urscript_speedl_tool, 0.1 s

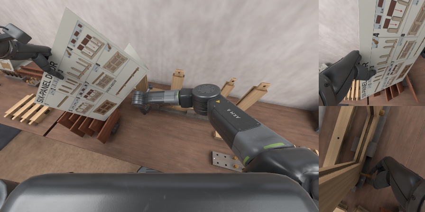R -121 608 436, -51 64 57, 68 71 -18, 3, tips 16 34 124, 16 59 126, 7 44 67, -10 42 60, -21 40 54. L -374 263 327, 1 100 0, 2 0 -100, 0, tips 16 -41 124, 17 -54 125, 3 -51 126, -12 -49 122, -27 -49 109. Base. Head 0 55. Camera 674, 0 82 57, 100 0 0

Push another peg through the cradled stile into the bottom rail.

speedl(in_tool([0.000, 0.000, 0.000, 0.00, 0.00, 0.00]), a=5) # right
rq_move(255) # right
set_thumb([0.000, 0.000, 0.000]) # right
set_index([0.000, 0.000, 0.000]) # right
set_middle([0.000, 0.000, 0.000]) # right
set_ring([0.000, 0.000, 0.000]) # right
set_little([0.000, 0.000, 0.000]) # right
speedl(in_tool([0.000, 0.000, 0.000, 0.00, 0.00, 0.00]), a=5) # left
rq_move(255) # left
set_thumb([0.000, 0.000, 0.000]) # left
set_index([0.000, 0.000, 0.000]) # left
set_middle([0.000, 0.000, 0.000]) # left
set_ring([0.000, 0.000, 0.000]) # left
set_little([0.000, 0.000, 0.000]) # left
set_base([0.000, 0.000, 0.00])
set_head([0.00, 0.00])
